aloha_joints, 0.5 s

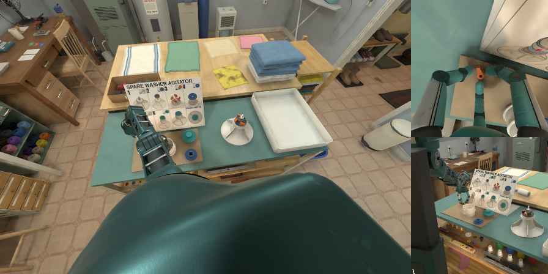R joints -3 50 34 35 -62 116, 657 89 32, 0 0 -100, -56 -83 0, 30, tips 0 -23 153, 21 12 152, -20 12 152. Torso joints 748. Camera 88 -34 767, 43 -26 -86, -51 -86 0
[-0.057, 0.867, 0.587, 0.619, -1.077, 2.029, 0.21, 0.000, -0.023, 0.153, 0.021, 0.012, 0.152, -0.020, 0.012, 0.152, 0.748]

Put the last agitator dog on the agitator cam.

[-0.057, 0.873, 0.562, 0.626, -1.059, 2.015, 0.14, 0.000, -0.018, 0.153, 0.017, 0.010, 0.152, -0.016, 0.010, 0.152, 0.748]
